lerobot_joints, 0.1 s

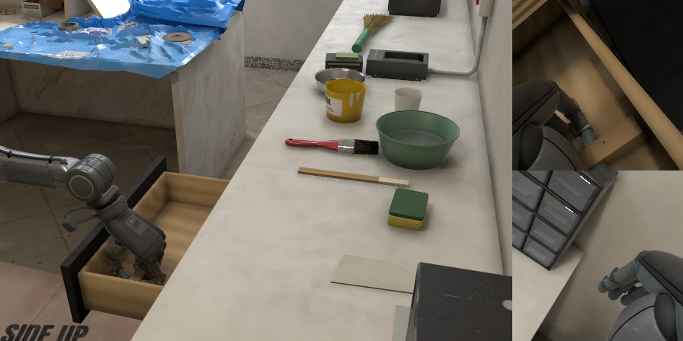R joints 29 49 99 44 -87 15, 687 -496 1124, 0 0 -100, 100 0 0, 114, tips 18 -13 147, 25 124 148, 5 125 149, -15 125 145, -33 123 122. L joints -16 14 106 16 -62 -2, 384 352 736, -17 0 -99, -99 2 17, 9, tips 22 -37 128, 21 -73 129, 8 -54 75, -12 -51 67, -26 -50 61. Torso joints 888. Camera 879 -454 1526, -24 83 -50, 96 27 -1
{"right_j1.pos": 29.2, "right_j2.pos": 48.5, "right_j3.pos": 99.0, "right_j4.pos": 44.3, "right_j5.pos": -87.4, "right_j6.pos": 14.6, "right_grip.pos": 100, "right_thumb_x.pos": 17.7, "right_thumb_y.pos": -12.6, "right_thumb_z.pos": 147.0, "right_index_x.pos": 25.1, "right_index_y.pos": 124.1, "right_index_z.pos": 148.4, "right_middle_x.pos": 4.7, "right_middle_y.pos": 124.6, "right_middle_z.pos": 149.1, "right_ring_x.pos": -14.9, "right_ring_y.pos": 125.1, "right_ring_z.pos": 144.7, "right_little_x.pos": -33.4, "right_little_y.pos": 122.9, "right_little_z.pos": 122.4, "left_j1.pos": -16.3, "left_j2.pos": 13.7, "left_j3.pos": 106.1, "left_j4.pos": 15.6, "left_j5.pos": -62.3, "left_j6.pos": -2.5, "left_grip.pos": 8, "left_thumb_x.pos": 21.8, "left_thumb_y.pos": -36.7, "left_thumb_z.pos": 127.7, "left_index_x.pos": 21.4, "left_index_y.pos": -72.6, "left_index_z.pos": 129.3, "left_middle_x.pos": 7.5, "left_middle_y.pos": -54.1, "left_middle_z.pos": 74.9, "left_ring_x.pos": -12.3, "left_ring_y.pos": -51.0, "left_ring_z.pos": 66.9, "left_little_x.pos": -26.2, "left_little_y.pos": -49.6, "left_little_z.pos": 60.6, "t1.pos": 887.8}

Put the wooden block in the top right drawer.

{"right_j1.pos": 29.2, "right_j2.pos": 48.5, "right_j3.pos": 99.0, "right_j4.pos": 44.3, "right_j5.pos": -87.4, "right_j6.pos": 14.6, "right_grip.pos": 100, "right_thumb_x.pos": 17.7, "right_thumb_y.pos": -12.6, "right_thumb_z.pos": 147.0, "right_index_x.pos": 25.1, "right_index_y.pos": 124.1, "right_index_z.pos": 148.4, "right_middle_x.pos": 4.7, "right_middle_y.pos": 124.6, "right_middle_z.pos": 149.1, "right_ring_x.pos": -14.9, "right_ring_y.pos": 125.1, "right_ring_z.pos": 144.7, "right_little_x.pos": -33.4, "right_little_y.pos": 122.9, "right_little_z.pos": 122.4, "left_j1.pos": -16.4, "left_j2.pos": 13.5, "left_j3.pos": 105.1, "left_j4.pos": 15.5, "left_j5.pos": -61.1, "left_j6.pos": -2.8, "left_grip.pos": 0, "left_thumb_x.pos": 22.5, "left_thumb_y.pos": -45.0, "left_thumb_z.pos": 124.5, "left_index_x.pos": 23.0, "left_index_y.pos": -63.8, "left_index_z.pos": 124.7, "left_middle_x.pos": 7.5, "left_middle_y.pos": -54.2, "left_middle_z.pos": 74.9, "left_ring_x.pos": -12.5, "left_ring_y.pos": -51.3, "left_ring_z.pos": 66.8, "left_little_x.pos": -25.7, "left_little_y.pos": -49.6, "left_little_z.pos": 60.4, "t1.pos": 887.8}
